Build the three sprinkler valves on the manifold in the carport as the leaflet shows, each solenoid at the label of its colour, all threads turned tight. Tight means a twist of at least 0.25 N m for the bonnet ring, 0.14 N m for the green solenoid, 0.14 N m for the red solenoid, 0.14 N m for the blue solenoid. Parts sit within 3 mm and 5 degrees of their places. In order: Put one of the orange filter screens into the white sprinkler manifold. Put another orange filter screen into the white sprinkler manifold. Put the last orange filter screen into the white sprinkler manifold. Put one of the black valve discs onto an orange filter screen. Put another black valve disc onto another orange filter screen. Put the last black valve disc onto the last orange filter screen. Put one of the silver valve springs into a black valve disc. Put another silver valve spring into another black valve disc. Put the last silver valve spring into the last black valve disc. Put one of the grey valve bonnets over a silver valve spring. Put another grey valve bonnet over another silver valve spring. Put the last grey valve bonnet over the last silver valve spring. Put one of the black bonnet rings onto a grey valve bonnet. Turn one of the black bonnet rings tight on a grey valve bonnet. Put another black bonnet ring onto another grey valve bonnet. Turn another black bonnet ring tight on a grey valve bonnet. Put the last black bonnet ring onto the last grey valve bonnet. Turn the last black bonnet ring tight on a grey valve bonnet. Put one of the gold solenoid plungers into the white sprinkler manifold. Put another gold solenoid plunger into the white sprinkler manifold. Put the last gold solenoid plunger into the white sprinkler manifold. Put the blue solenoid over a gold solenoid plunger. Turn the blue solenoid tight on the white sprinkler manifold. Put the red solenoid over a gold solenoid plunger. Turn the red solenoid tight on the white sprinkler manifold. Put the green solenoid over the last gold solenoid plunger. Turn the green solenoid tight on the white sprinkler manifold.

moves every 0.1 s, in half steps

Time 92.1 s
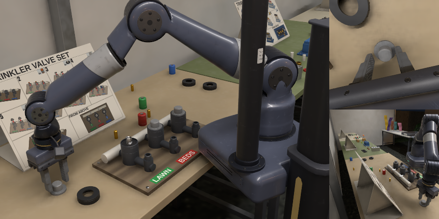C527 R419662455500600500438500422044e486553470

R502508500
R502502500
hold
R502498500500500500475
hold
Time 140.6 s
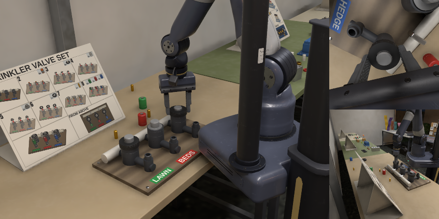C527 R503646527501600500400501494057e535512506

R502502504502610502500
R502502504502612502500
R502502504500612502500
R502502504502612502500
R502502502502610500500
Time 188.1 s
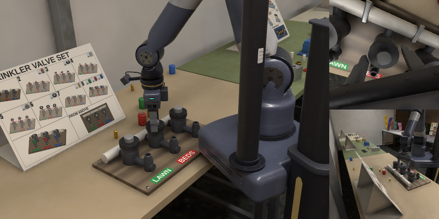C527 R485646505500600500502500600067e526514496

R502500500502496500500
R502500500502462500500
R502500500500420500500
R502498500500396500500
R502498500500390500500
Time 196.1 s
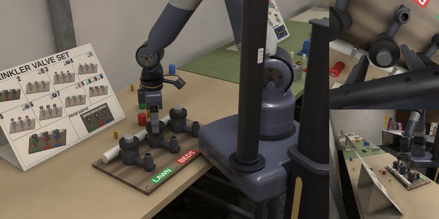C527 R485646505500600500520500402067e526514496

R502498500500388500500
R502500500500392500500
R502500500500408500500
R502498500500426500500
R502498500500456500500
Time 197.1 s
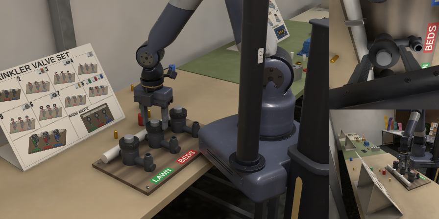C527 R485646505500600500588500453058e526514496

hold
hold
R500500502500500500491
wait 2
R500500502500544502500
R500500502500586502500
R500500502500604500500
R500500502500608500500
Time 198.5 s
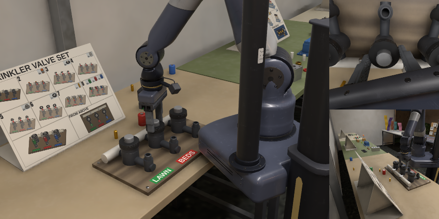C527 R485646505501600500454500411058e525514496

R500500502502610502500
R500500502500612502500
R500500502500612502500
R500500502500610502500
R500500502500612502500
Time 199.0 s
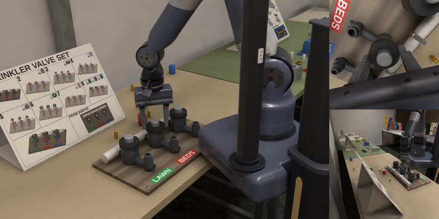C527 R485646505500600500400500494058e525514496

R500500502500614502500
R500500502500610502500
R500500502500606502500
R500500502500598502500
R502500502500566500500
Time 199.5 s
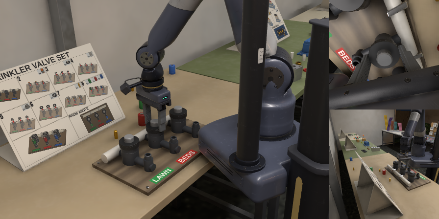C527 R485647505500600500441500581058e525514496

R502500502502534500500
R502500502500520500500
R502500502500518500500
R502500502500516500500
R502500502500516500500
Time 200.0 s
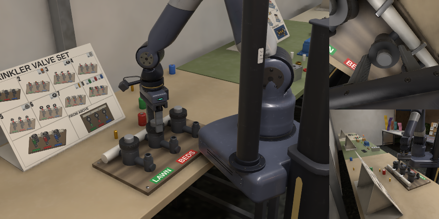C527 R485647505500600500462500592058e525514496

R502500502500516500500
R502500502500516500500
R502500502500514500500
R502500500500498500500
hold
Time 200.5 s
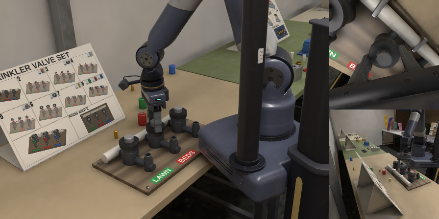C527 R485647505501600500469500595058e525514496

hold
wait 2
R502500502500504500500
R502500502500508500500
hold
hold
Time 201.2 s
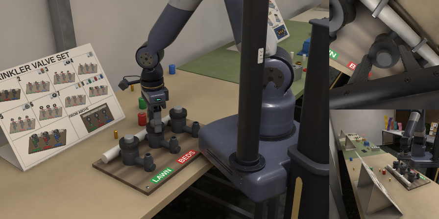C527 R485647505501600500470500595057e525514496

R502500502500504500510
hold
hold
R502498500
R502494500
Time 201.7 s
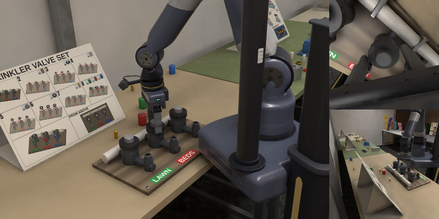C527 R485647505501600500472500596067e525514496

R502478500
R502460502502498500500
R500450514502484502500
R499452530500466502500
R496474550500448500500
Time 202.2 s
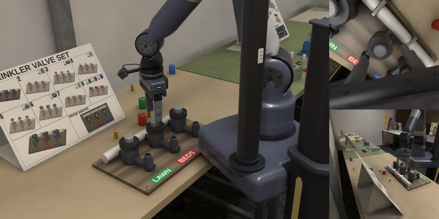C527 R484637508500600500460500592067e534511495

R495498560500434498461
R495510564500426500500
R495512564500426500500
R495514564502426500500
R493516564502426500500
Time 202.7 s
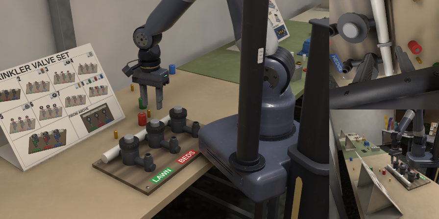C527 R482639525500600500412500547041e529514503

R495520564500426500500
R495522564500426500535
R495520562502426500500
R493520560502426500500
R495520562502426500500
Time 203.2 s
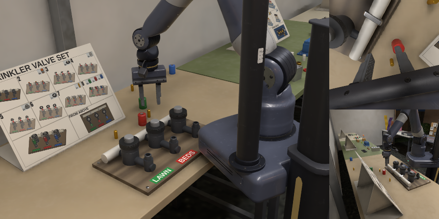C527 R479645542500600500402500479048e523519514

R495522562502426500500
R495524560502426500500
R496528558502428500462
R498528540500452500500
R500524520500476500500
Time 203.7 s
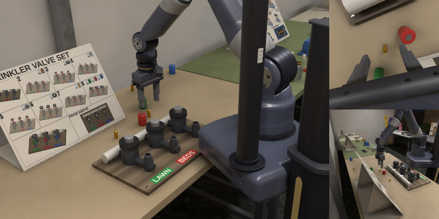C527 R477652557500600499433499426056e519527525

R501514508502490500500
hold
hold
hold
hold
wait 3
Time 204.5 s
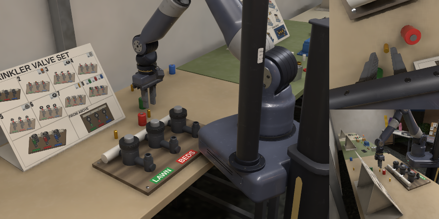C527 R477654558500600500436500423028e518528526

R502498498
hold
R502498498
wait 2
R498514498500498500500
R494530497500496500500
R494534497
R498526498
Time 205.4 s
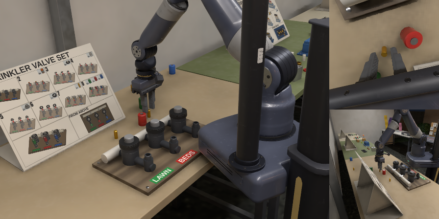C527 R476659558500600500438500422028e515531527

R502514498
hold
hold
R502498500500500500481
hold
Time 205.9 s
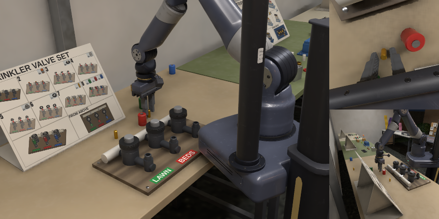C527 R476661558500600500438500422020e514533528

hold
hold
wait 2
R502496500
R502478498
R504456496
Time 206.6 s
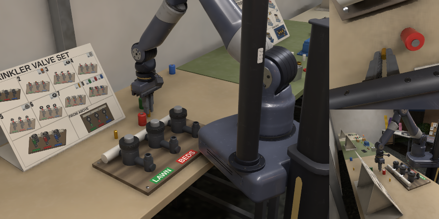C527 R476659558500600500438500422011e515532527

R508432481
R514420463
R523434436
R530454415
R533464405
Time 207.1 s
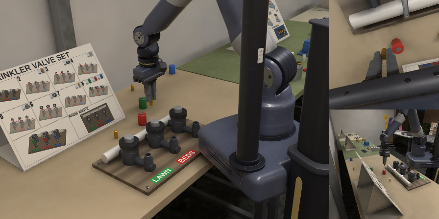C527 R481643545500600501438500422011e525519514

R533466403
R533468405
R533468405
R533474401
R533480401
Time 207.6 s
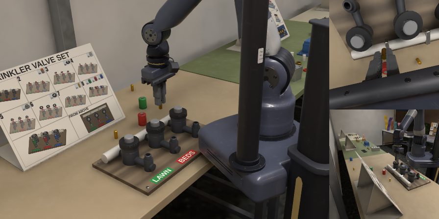C527 R490634519500600501438501422011e538509498

R533490399
R533504401
R530526415
R521542436
R512540463
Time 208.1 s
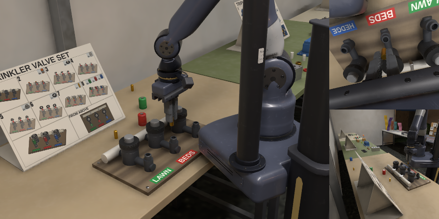C527 R498638495500600501438501422011e543507489

R506530487
R502516498
hold
R502500500498500502500
hold
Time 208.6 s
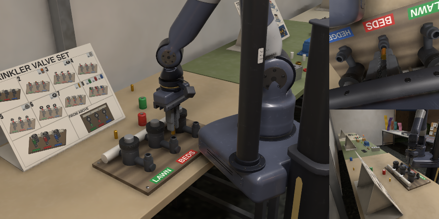C527 R499642493500600500438500422011e538509489

hold
hold
hold
R500500502
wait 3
R502506502
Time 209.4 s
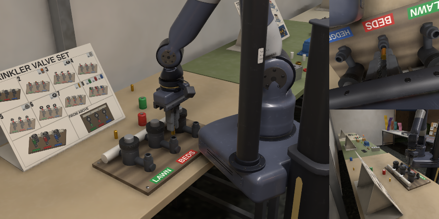C527 R499642493500600500438500422011e538509489

R502512502
R502514502
R502512502
R500510500
R502508500
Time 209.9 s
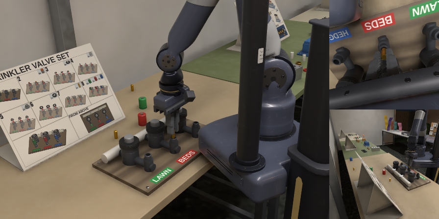C527 R499646494500600500438500422011e534510490

hold
hold
hold
R500510500
R500518500500500500508
R502512500
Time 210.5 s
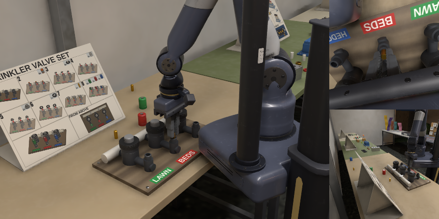C527 R499648494500600500438500422016e531511490

R502504500
hold
R502496500
R502480500
R500462504
